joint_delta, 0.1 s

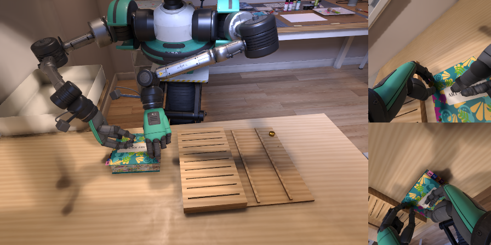R joints 87 55 -79 99 -72 72 -60, 506 -92 82, -15 92 -35, 6 -35 -94, 11, tips 15 34 125, 23 60 125, 6 60 125, -10 40 66, -21 39 60. L joints 115 17 -110 102 61 -81 108, 532 -8 62, 1 0 -100, -96 -30 -1, 12, tips 15 -33 124, 24 -60 126, 6 -60 125, -10 -41 57, -22 -41 51. Torso joints 173. Base. Camera 990 154 570, -76 -11 -64, -12 99 -3

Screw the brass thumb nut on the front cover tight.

R494502500497504496492503t500500500m501507501r500500500l500500500 L516587481552472685261488t501489496i499506498m500505498r499498499l500500500 B500500500
